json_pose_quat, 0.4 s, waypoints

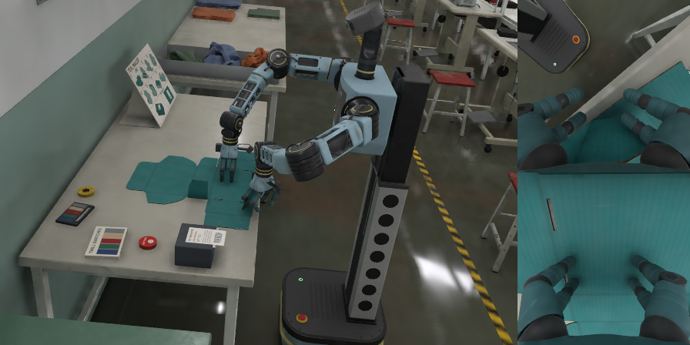R 493 -53 797, 0 0 -100, 0 100 0, 74, tips 18 -45 131, 19 45 131, -19 45 131, -19 -46 131. L 354 179 804, 0 0 -100, 68 73 0, 46, tips 19 31 115, 19 -31 115, -19 -31 115, -19 31 115. Base. Camera 362 1748 1807, 1 -88 -48, -99 -5 8
{"right": {"position": [0.493, -0.053, 0.797], "rotation": [0.002, -0.001, 1.000, -0.001], "gripper": 0.074, "thumb": [0.018, -0.045, 0.131], "index": [0.019, 0.045, 0.131], "middle": [-0.019, 0.045, 0.131], "ring": [-0.019, -0.046, 0.131]}, "left": {"position": [0.354, 0.179, 0.804], "rotation": [0.002, -0.365, -0.931, 0.002], "gripper": 0.046, "thumb": [0.019, 0.031, 0.115], "index": [0.019, -0.031, 0.115], "middle": [-0.019, -0.031, 0.115], "ring": [-0.019, 0.031, 0.115]}, "base": [0.000, 0.000, 0.000]}

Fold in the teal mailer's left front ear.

{"right": {"position": [0.495, -0.053, 0.783], "rotation": [0.000, 0.000, 1.000, -0.001], "gripper": 0.072, "thumb": [0.018, -0.044, 0.131], "index": [0.019, 0.044, 0.132], "middle": [-0.019, 0.048, 0.132], "ring": [-0.019, -0.047, 0.131]}, "left": {"position": [0.380, 0.160, 0.814], "rotation": [0.001, -0.674, -0.739, -0.002], "index": [0.019, -0.032, 0.115], "middle": [-0.019, -0.032, 0.115], "ring": [-0.019, 0.032, 0.115]}}
